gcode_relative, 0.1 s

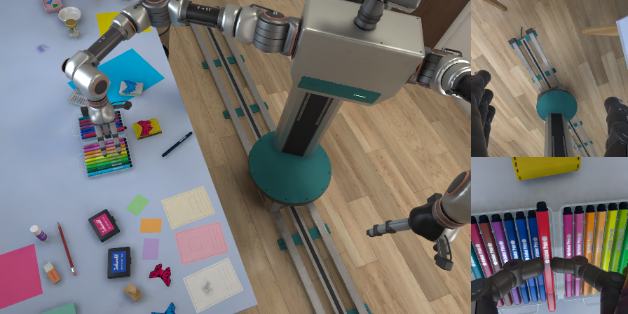R 362 -728 32, 7 4 -100, 86 50 9, 5, tips 0 -15 129, 23 92 137, 0 9 131, -23 92 137. L 661 129 368, 0 0 -100, 0 -100 0, 126, tips 0 76 145, 23 -74 147, 0 -74 147, -23 -74 147. Base. Camera 1004 -279 1115, -52 0 -86, -19 98 11

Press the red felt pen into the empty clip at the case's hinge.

T1 G91 G1 X1.1 Y-1.6 Z-1.2 A0.0 B0.0 C0.0 S0.0
